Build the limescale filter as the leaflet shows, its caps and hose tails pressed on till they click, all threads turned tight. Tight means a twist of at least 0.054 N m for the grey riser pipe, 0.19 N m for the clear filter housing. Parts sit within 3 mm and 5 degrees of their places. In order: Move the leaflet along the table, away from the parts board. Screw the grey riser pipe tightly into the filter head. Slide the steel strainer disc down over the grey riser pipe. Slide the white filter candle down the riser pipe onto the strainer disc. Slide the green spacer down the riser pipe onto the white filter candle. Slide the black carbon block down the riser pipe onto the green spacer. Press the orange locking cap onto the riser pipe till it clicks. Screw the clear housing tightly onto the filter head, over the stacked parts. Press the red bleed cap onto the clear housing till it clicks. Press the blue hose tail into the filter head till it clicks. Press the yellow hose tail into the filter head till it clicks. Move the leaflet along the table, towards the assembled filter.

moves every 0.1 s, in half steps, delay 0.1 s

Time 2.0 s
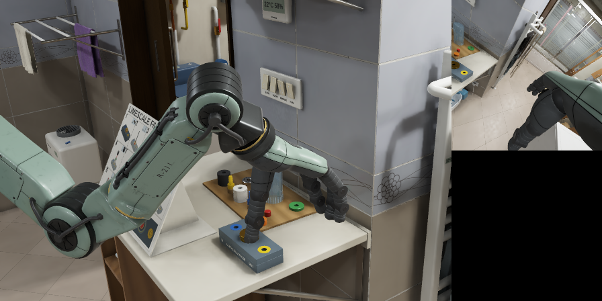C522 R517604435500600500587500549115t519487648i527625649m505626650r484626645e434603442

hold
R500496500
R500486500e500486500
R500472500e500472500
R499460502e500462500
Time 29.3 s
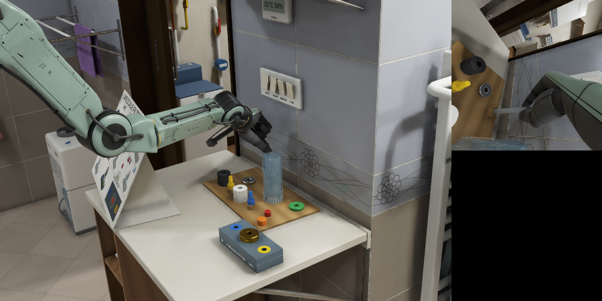C522 R519651617557581515492487599000t519543649i522568650m508553584r487548575e427596525

Rm500500496r500501497
R500494500
R500482500m500500497r500501497
R500472500
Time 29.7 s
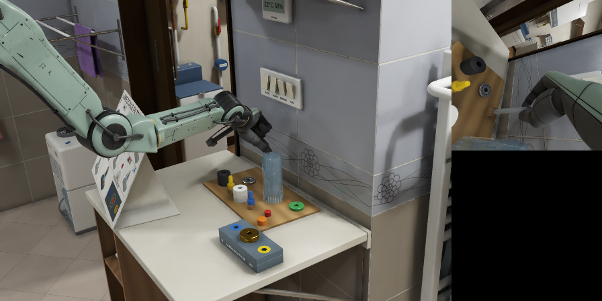C522 R519650617557581515492487599000t519543649i522567650m508553579r487549571e427596525

R500468500t502516495i502486495m500501497r500501498
R498468499t502514496i501488496r500502498
R495472497t502509498i501493498m500501498
R490478493t502507498i501494498
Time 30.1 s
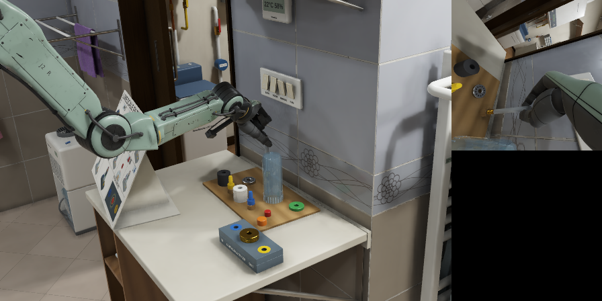C522 R519644617557581515492487599000t519543649i522567650m508554576r487551568e426596525

R483480486i501493498m500500501
R474480473r500500501
R469482463
R469482453t502509497i502491497
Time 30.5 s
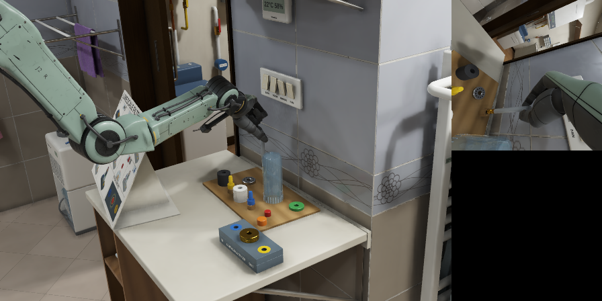C522 R516640615557581515492487599000t519543649i522568650m508554576r487551567e422599521

R470482447t502511497i502490496m500500499
R475482433t502512497i502488496r500500499
R480482415t502514496i501487496
R487482400t503515495i502486495
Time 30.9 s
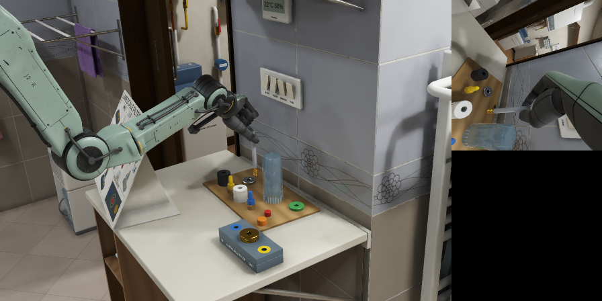C522 R509635602557581515492487599000t519543649i522567650m508554576r487551568e414604513

R496486394t503516495i503485494
R502492396
R505498398
R505502405
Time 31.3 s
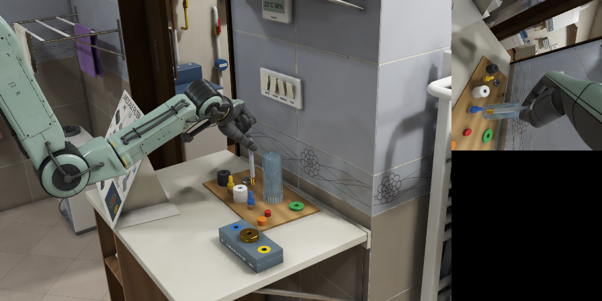C522 R507632582557581515492487599000t519543649i522567650m508554576r487551567e407608503

R505506410
R504508414
R501512419
R500512423
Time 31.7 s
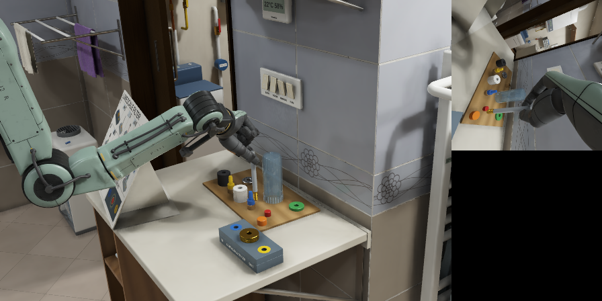C522 R508633559557581515492487599000t519543649i523567650m508554576r487551567e402609497

R501514429
R501514436
R500514442
R500510457t503513496i501488496
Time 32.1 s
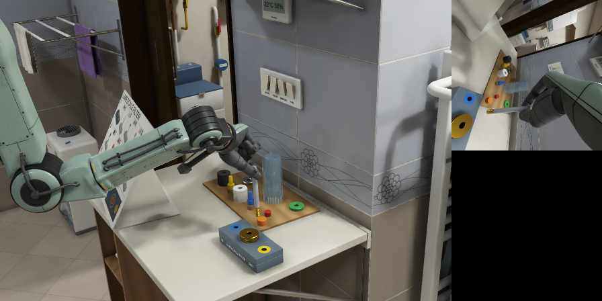C522 R508635544557581515492487599000t519543649i523567650m508554576r487551567e399609494

Rt503512496i501489496
Rt503510497i501491497
Rt503507498i501494498
R500500500t502507498
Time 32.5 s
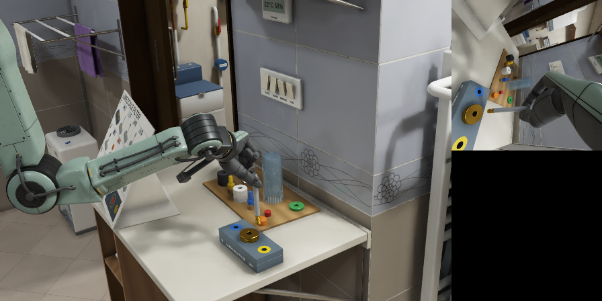C522 R508637538557581515492487599000t520543649i522567650m508554576r487551567e398610493

Rm500500501r500500501
hold
hold
R488500485
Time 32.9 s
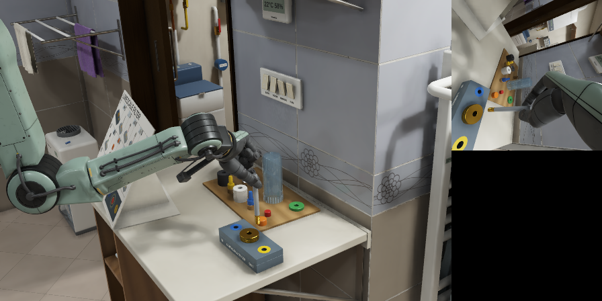C522 R508637538557581515492487599000t520543649i522568650m508554576r487551568e398610493

R477502470
R473502465
R476500467
R486500481
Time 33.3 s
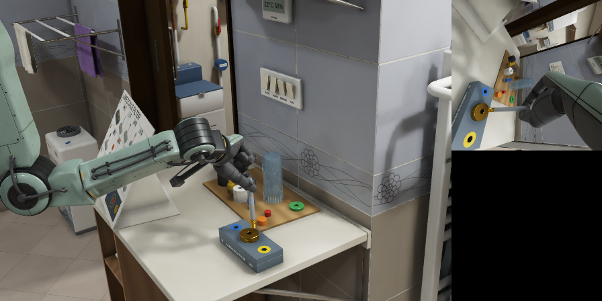C522 R505637534557581515492487599000t520543649i522568650m508554577r487551568e394610492

hold
R502508501
R500512500
R498510499
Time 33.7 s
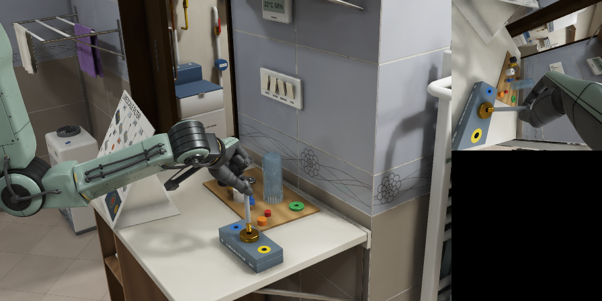C522 R502638531557581515492487599000t520543649i522568650m508554577r487551568e392610492

R498508499
R500506500
hold
hold
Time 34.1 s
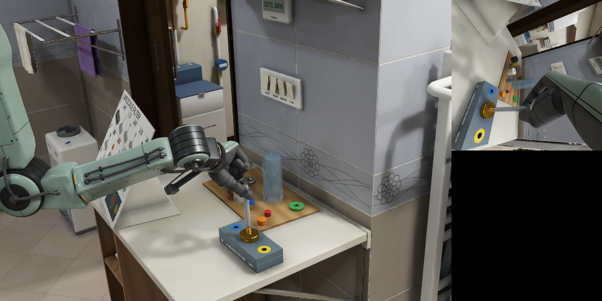C522 R502640530557581515492487599000t520543649i522568650m508554577r487551568e392610492

hold
R502510501
R502522504
R501526506
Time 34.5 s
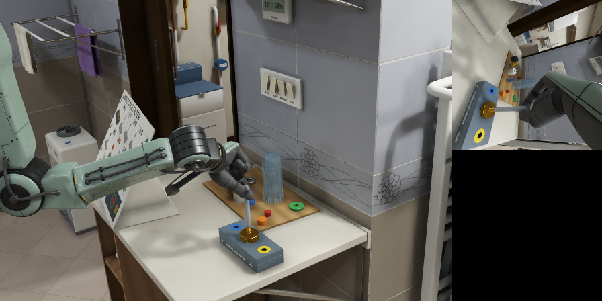C522 R502641531557581515492487599000t520543649i522568650m508554577r487551568e392610492

R501522506
R502514504
hold
Rt501507498i501491497
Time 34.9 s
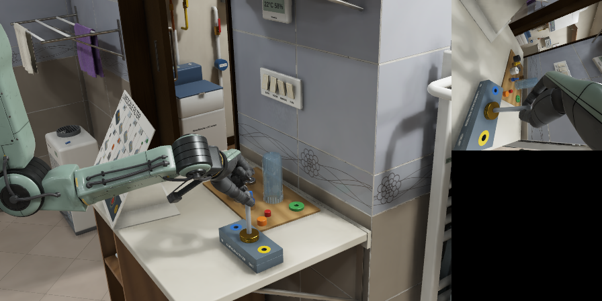C522 R503645532557581515492487599000t520544649i522568650m508554577r487551568e391610492

R500502500t501509498i501490497
Rt501507498i501492497
Rt501502499i501497499
Rt501500500i500501500
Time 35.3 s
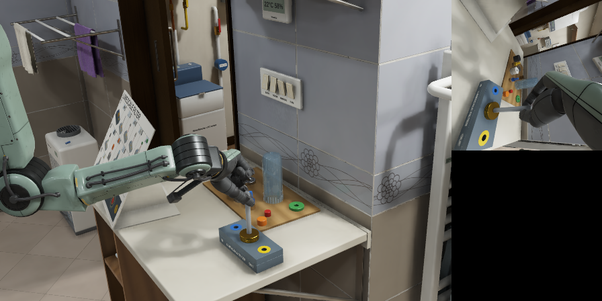C522 R502645532557581515492487599000t519543649i522568650m508554577r487551568e391610492

Rt500499500i500501500
Ri500501500
Rt500499500i500501500
Rt501497500i500503500
Rt500493500i499507500m500500502r500499503
Rm500497505r500498507
Rm500499508r500497508
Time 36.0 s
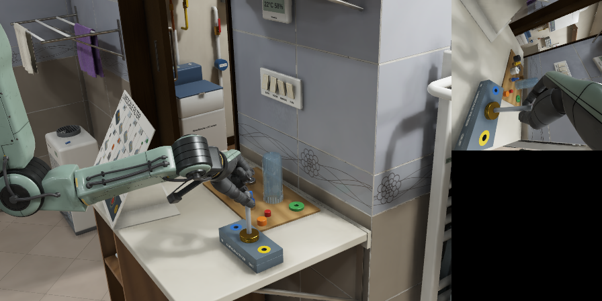C522 R503645532557581515492487599003t520540649i522572650m508554577r487551568e391610492

Rm500500505r500499506
Rm500500503r500499505
R500500500499498502500m500500503
R502498501497492512500
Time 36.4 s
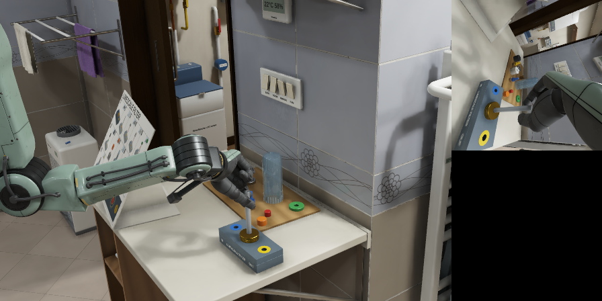C522 R503645532557581515492487599011t519535649i521577650m508552584r487549577e391610492

R502496501493486522500m500500503
R504496501491482525500m500500503
R504496501492480526500
R503496502491480528500
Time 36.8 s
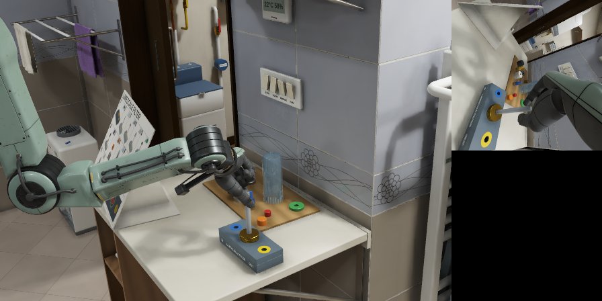C522 R502645532547587516486490599011t519535649i521577650m508552587r487548579e401609492

R502496501491482528500
R504496501492482526500
R506496502492482526500
R506498502490482527500
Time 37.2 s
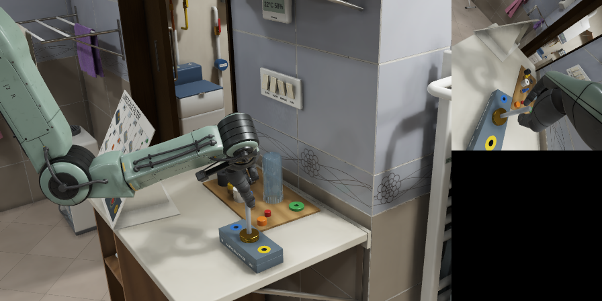C522 R502645532524596515472492596011t519535649i521577650m508552589r487548579e417605493

R506498502490482527500
R506498502492482526500
R506498502493482524500
R504500501495488516500
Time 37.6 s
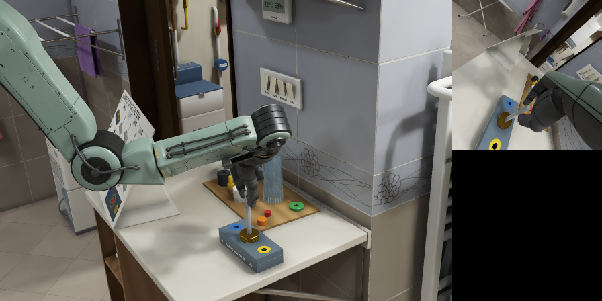C522 R502645532503599510461491592011t519535649i521577650m508552589r487548579e432599495

R502500501
hold
hold
hold
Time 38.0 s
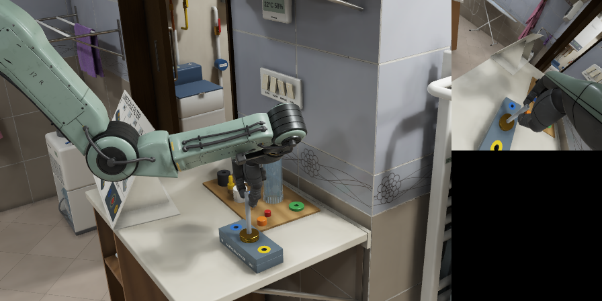C522 R503645532495600508456491590011t519535649i521577650m508552589r487548579e438596496

R500500500
hold
hold
Rt500502500i500497500
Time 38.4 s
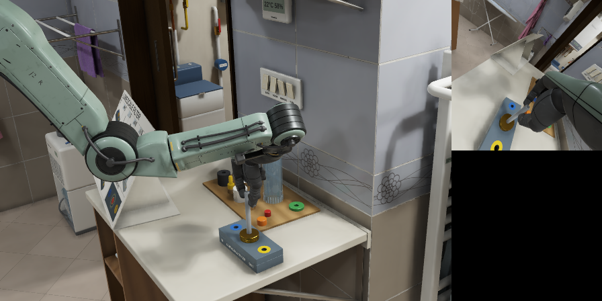C522 R503645532495600508457491590011t519535649i521577650m508552589r487548579e438596496

Rt500505500i500494500
Ri500494500
Rt500505500i501494500
Rt500504500i501494500
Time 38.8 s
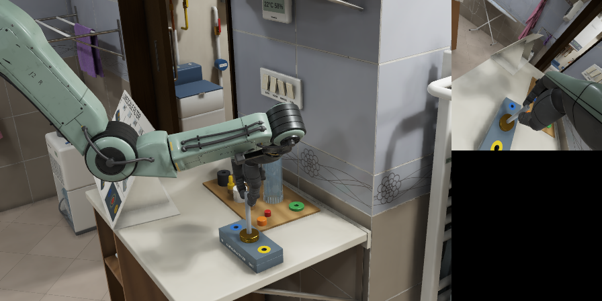C522 R503645532496600508457491590004t519539649i521572651m508552589r487548579e438596496

Rt500504500i501494500
Rt500501499i500498499
Rt501506498i501493497m500500499r500500499
Rt501513496i502487495m500500496r500500497
